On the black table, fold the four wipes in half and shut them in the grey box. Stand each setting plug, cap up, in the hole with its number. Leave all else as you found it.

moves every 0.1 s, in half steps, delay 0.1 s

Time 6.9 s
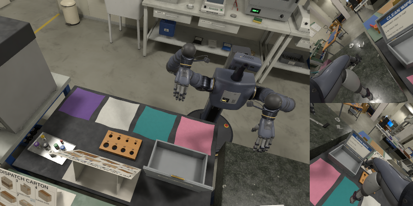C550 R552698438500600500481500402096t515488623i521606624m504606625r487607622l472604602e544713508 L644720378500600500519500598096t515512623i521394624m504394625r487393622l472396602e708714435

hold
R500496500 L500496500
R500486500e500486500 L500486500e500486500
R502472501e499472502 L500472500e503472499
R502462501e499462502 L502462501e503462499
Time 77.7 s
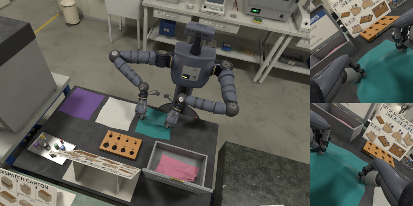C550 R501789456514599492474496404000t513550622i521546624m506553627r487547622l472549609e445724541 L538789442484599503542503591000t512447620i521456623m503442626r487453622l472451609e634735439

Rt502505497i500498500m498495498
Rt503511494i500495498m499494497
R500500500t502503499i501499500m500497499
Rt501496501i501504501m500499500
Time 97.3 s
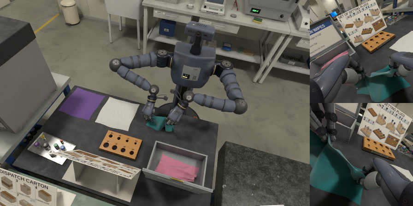C550 R512793454517598486448497414000t514537625i522550626m502548625r487547622l472548609e448726519 L538770438473596511549504587000t512455623i522448626m504443623r488452622l472450609e643728439

R490484501500494500500 L499498502499502497500
R487478502498492499500
R487474502498490499500 L502498501498500496500
R487472502498490499500 L502498501498500496500
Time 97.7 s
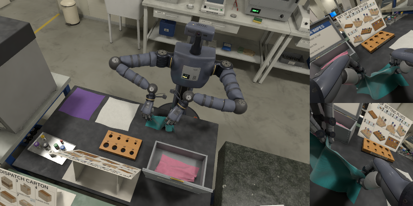C550 R510790454517598487452496412000t514537625i522550626m505549625r487547622l472548609e447725524 L538770438474596511550504587000t512455623i522448626m504443623r488452622l472450609e643727439

R486470501500490500500 L500498500498502496500
R487468499500490500500 L500496500
R489468498499490497500 L502494501498500496500
R491468499499492497500 L502494501
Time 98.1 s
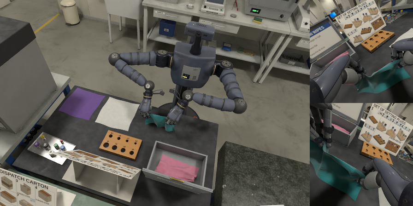C550 R507784455518597487459496409000t514537625i522550626m505549625r487547622l472548609e445723533 L538770438477597510550504586000t512455623i522448626m504443623r488452622l472450609e642726439

R494468499500494500500 L502494501499500497500
R498470496500494500500 L503494499499500497500
R499470495500494500500 L504494498
R499470495501494503500 L502492497497498498500
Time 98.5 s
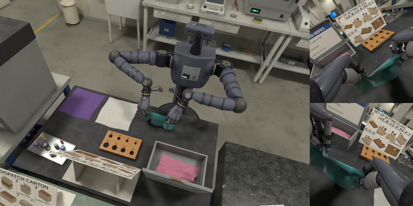C550 R506777454520597488464496407000t514537625i522550626m505549625r487547622l472548609e445722537 L539768438479597508551503586000t512455623i522448626m504443623r488452622l472450609e641725439

R500468493 L502488497
R500468493500496500500 L504484498499498497500
R499468490500494500500 L506482494499498497500
R499468490 L504482493499496497500
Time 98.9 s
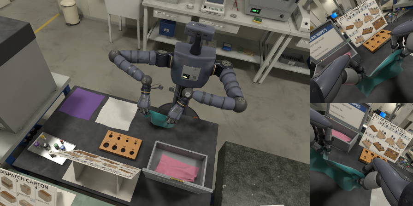C550 R505770453519597489467496406000t514537625i522550626m505549625r487547622l472548609e445721537 L539766437480598507549504587000t512455623i522448626m504443623r488452622l472450609e641723439

R500468488501496503500 L505480491
R500470488501496503500e504478489 L505478491498496499500
R501470487501498503500e503480488 L508476491498494499500e502480501
R501468487501498503500 L508476491499496497500e503476502
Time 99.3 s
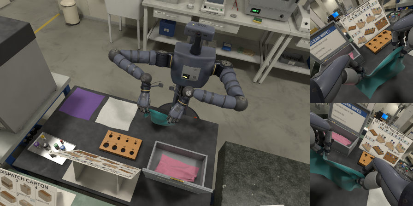C550 R505763450518598490471496404000t514537625i522550626m505549625r487547622l472548609e445718536 L540762435482598506547504588000t512455623i522448626m504443623r488452622l472450609e641720439

R500472488501498503500 L506478490499496497500
R500476488501498503500 L505480491498496499500
R499480490 L504482493500496500500
R500484493 L506486494500496500500
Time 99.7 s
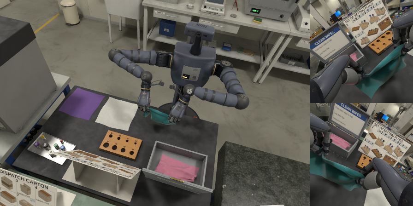C550 R505757447516598491472496404000t514537625i522550626m505549625r487547622l472548609e446715532 L542757433483598504544504590000t512455623i522448626m504443623r488452622l472450609e641716439

hold
L501498498
hold
hold
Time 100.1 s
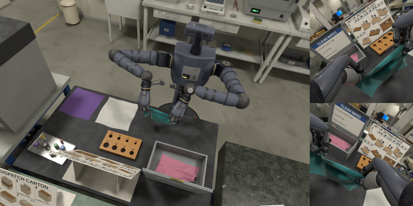C550 R505755446516598491472496404000t514537625i522550626m505549625r487547622l472548609e446714532 L542755432482598504543504590000t512455623i522448626m504443623r488452622l472450609e642715439

hold
R500498500
R505498499 L507500500
R515498495 L518498497
R528498491501498503500 L530496492
R539496485 L539496488500498500500
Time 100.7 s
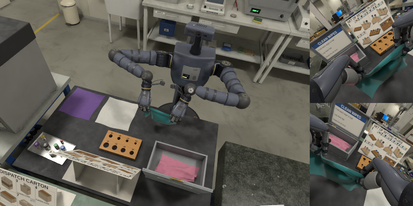C550 R506755446516598491472496404000t514537625i522550626m505549625r487547622l472548609e447714530 L544755432482598504543504590000t512455623i522448626m504443623r488452622l472450609e643715439

R545494482500498500500 L546496485
R549494480e519472448 L550496483500498500500
R553494477500496500500 L553494480500498500500
R555494474500496500500 L555494477501498498500
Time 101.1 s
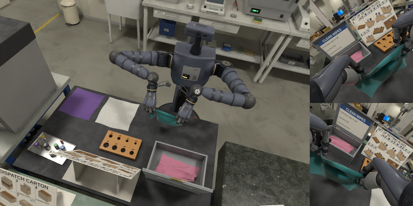C550 R516754442516598492474496404000t514537625i522550626m505549625r487547622l472548609e450709519 L553754429482598504541504591000t512455623i522448626m504443623r488452622l472450609e653716440

R553494473 L555494474501498498500
R549494471500498500500 L551494472500496500500e551498516
R546494469500496500500 L548494473
R541492469 L544494472
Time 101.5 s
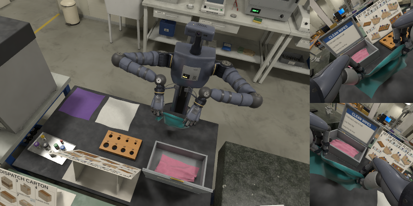C550 R528753436515599492476496403000t514537625i522550626m505549625r487547622l472548609e456704506 L565753423482598504539504592000t512455623i522448626m504443623r488452622l472450609e664716443

R539492469498498499500e530482460 L540494470500498500500
R535494467 L537494468
R531494467500498500500 L533494468498498499500
R526494467 L529494466
